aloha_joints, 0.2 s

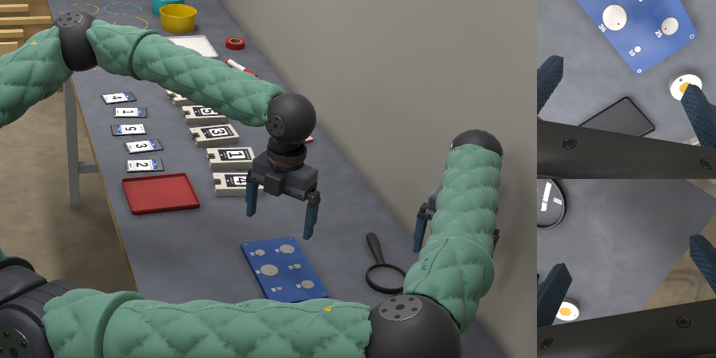R joints -10 112 14 100 111 -89 14, 644 -660 148, 0 0 -100, 0 -100 0, 110. L joints 112 -7 -88 90 111 -89 97, 547 -364 154, 0 -1 -100, 0 -100 1, 110. Torso joints 459. Camera -557 -921 984, 76 40 -52, 51 -85 9
[1.948, -0.114, -1.529, 1.573, 1.940, -1.553, 1.695, 1.00, -0.176, 1.955, 0.236, 1.740, 1.945, -1.547, 0.245, 1.00, 0.459]

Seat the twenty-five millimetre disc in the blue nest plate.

[1.948, -0.109, -1.527, 1.580, 1.943, -1.557, 1.698, 1.00, -0.176, 1.955, 0.236, 1.739, 1.945, -1.546, 0.245, 1.00, 0.459]
